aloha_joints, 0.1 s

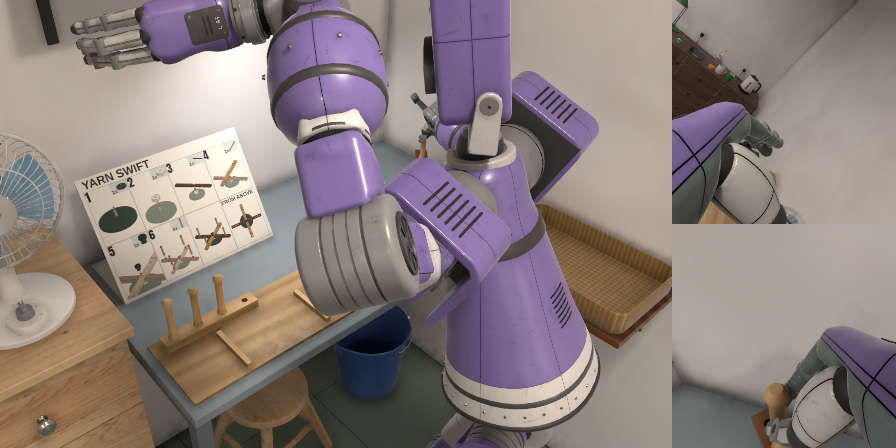R joints 40 45 10 52 3 -51 91, 482 -715 137, 55 -12 -83, -19 -98 2, 4, tips 15 33 124, 16 60 125, 7 45 63, -10 43 55. L joints 42 124 32 119 80 -88 148, 333 359 785, 98 -7 -20, -6 -100 6, 96, tips 15 12 123, 21 -106 124, 4 -106 125, -13 -107 122. Torso joints 512. Base. Camera -284 824 1014, 47 -67 -57, -82 -58 0
[0.730, 2.169, 0.566, 2.075, 1.394, -1.535, 2.586, 1.00, 0.015, 0.012, 0.123, 0.021, -0.106, 0.124, 0.004, -0.106, 0.125, -0.013, -0.107, 0.122, 0.693, 0.794, 0.169, 0.899, 0.048, -0.893, 1.585, 0.04, 0.015, 0.033, 0.124, 0.016, 0.060, 0.125, 0.007, 0.045, 0.063, -0.010, 0.043, 0.055, 0.512, 0.000, 0.000, 0.000]

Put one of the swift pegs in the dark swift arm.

[0.730, 2.169, 0.566, 2.075, 1.394, -1.535, 2.586, 1.00, 0.015, 0.012, 0.123, 0.021, -0.106, 0.124, 0.004, -0.106, 0.125, -0.013, -0.107, 0.122, 0.693, 0.794, 0.169, 0.899, 0.048, -0.893, 1.585, 0.08, 0.015, 0.030, 0.124, 0.015, 0.063, 0.125, 0.007, 0.045, 0.063, -0.010, 0.043, 0.056, 0.512, 0.000, 0.000, 0.000]
